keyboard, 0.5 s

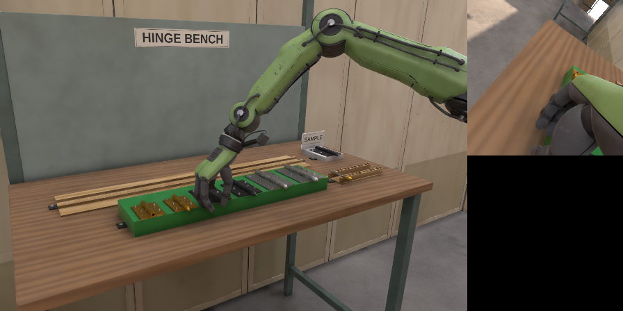R -35 380 836, 9 100 3, -87 9 -48, 21, tips 15 29 124, 24 65 125, 7 65 126, -10 40 66. Base. Camera 431, 1 29 96, 100 -2 0

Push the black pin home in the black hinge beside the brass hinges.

> a1 w2 thumb -1 0 0
